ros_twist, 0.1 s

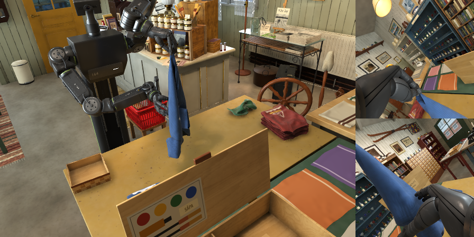R 576 151 310, 83 54 -10, 54 -84 0, 81, tips 12 -10 103, 18 88 105, 3 89 105, -11 90 102, -23 85 87. L 641 140 572, 27 27 -92, -66 -65 -39, 0, tips 10 -40 103, 18 -38 104, 3 -43 106, -11 -38 102, -23 -40 92. Base. Camera 1544 -347 888, -75 41 -52, 51 85 -8

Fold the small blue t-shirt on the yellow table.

right_twist: {linear: {x: 0.000, y: 0.000, z: 0.000}, angular: {x: 0.00, y: 0.00, z: 0.00}}
right_gripper: {position: 0.080}
right_thumb: {thumb_x: 0.000, thumb_y: 0.000, thumb_z: 0.000}
right_index: {index_x: 0.000, index_y: 0.000, index_z: 0.000}
right_middle: {middle_x: 0.000, middle_y: 0.000, middle_z: 0.000}
right_ring: {ring_x: 0.000, ring_y: 0.000, ring_z: 0.000}
right_little: {little_x: 0.000, little_y: 0.000, little_z: 0.000}
left_twist: {linear: {x: 0.000, y: 0.003, z: 0.000}, angular: {x: 0.00, y: 0.00, z: 0.00}}
left_gripper: {position: 0.000}
left_thumb: {thumb_x: 0.000, thumb_y: 0.000, thumb_z: 0.000}
left_index: {index_x: 0.000, index_y: 0.000, index_z: 0.000}
left_middle: {middle_x: 0.000, middle_y: 0.000, middle_z: 0.000}
left_ring: {ring_x: 0.000, ring_y: 0.000, ring_z: 0.000}
left_little: {little_x: 0.000, little_y: 0.000, little_z: 0.000}
cmd_vel: {linear: {x: 0.000, y: 0.000}, angular: {z: 0.00}}
